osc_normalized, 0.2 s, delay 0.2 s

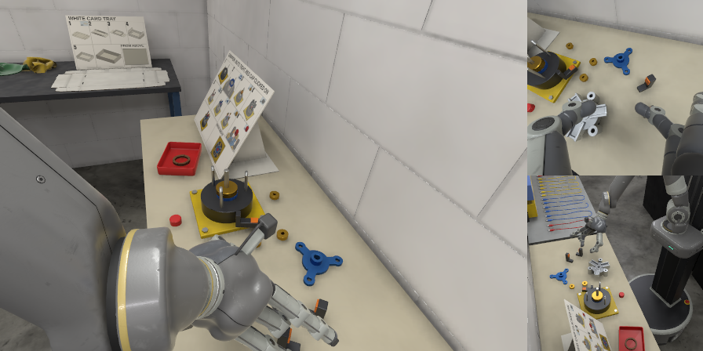R 518 -197 116, 63 17 -76, 5 -98 -17, 65, tips 0 -44 169, 30 125 157, 0 44 174, -30 124 157. Camera 337 -386 523, 54 59 -60, 77 -64 7

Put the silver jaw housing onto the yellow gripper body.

[-0.005, 0.067, 0.008, 0.018, 0.117, -0.132, -0.09, 0.000, -0.014, 0.004, 0.000, 0.000, 0.000, 0.000, 0.000, 0.000, 0.000, 0.000, 0.000]
